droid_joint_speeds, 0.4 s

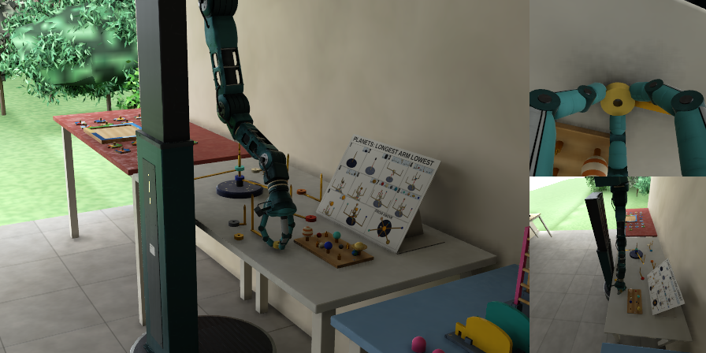R joints 87 9 61 -18 -32 -153, 80 -393 25, 0 0 -100, 21 98 0, 28, tips 0 -22 151, 19 11 151, -20 11 151. Torso joints 834. Base. Camera -878 -1993 769, 47 84 -28, 87 -49 0

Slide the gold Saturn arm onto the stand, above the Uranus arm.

[-0.07, -0.21, 1.03, 0.10, -0.83, -0.10, 0.91, 0.000, 0.003, -0.001, -0.004, -0.001, -0.002, 0.003, 0.000, -0.002, 0.000, 0.000, 0.000, 0.000]
